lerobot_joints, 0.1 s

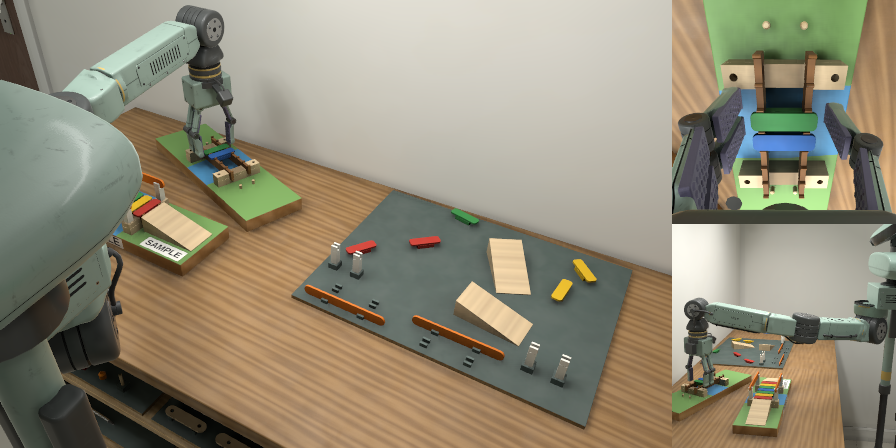R joints -47 97 85 52 87 98 112, 852 239 76, 0 0 -100, 89 -46 0, 68. Torso joints 619. Base. Camera -66 -453 693, 74 32 -60, 41 -91 2
{"j1.pos": -47.3, "j2.pos": 97.4, "j3.pos": 84.8, "j4.pos": 52.2, "j5.pos": 87.4, "j6.pos": 98.5, "j7.pos": 111.6, "grip.pos": 57, "t1.pos": 618.8, "forward.pos": 0.0, "left.pos": 0.0, "turn_left.pos": 0.0}

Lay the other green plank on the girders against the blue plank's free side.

{"j1.pos": -46.8, "j2.pos": 98.5, "j3.pos": 84.4, "j4.pos": 51.1, "j5.pos": 86.9, "j6.pos": 99.5, "j7.pos": 112.1, "grip.pos": 57, "t1.pos": 618.8, "forward.pos": -0.1, "left.pos": -0.1, "turn_left.pos": 0.0}
